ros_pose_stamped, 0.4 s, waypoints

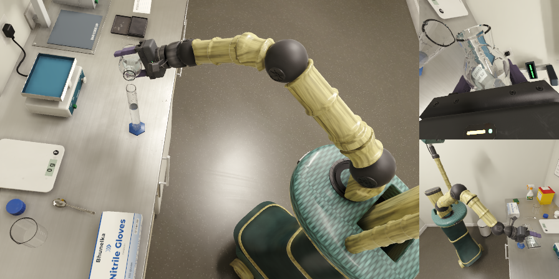R 777 319 251, 63 66 -41, 47 9 88, 67. Camera 164 628 1053, 27 -39 -88, -65 -75 13
pose: {position: {x: 0.7772, y: 0.3188, z: 0.2511}, orientation: {x: 0.417, y: 0.728, z: 0.528, w: 0.130}}
gripper: {position: 0.0674}

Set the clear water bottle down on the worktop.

pose: {position: {x: 0.7161, y: 0.2771, z: 0.2416}, orientation: {x: 0.525, y: 0.637, z: 0.562, w: 0.057}}
gripper: {position: 0.0614}
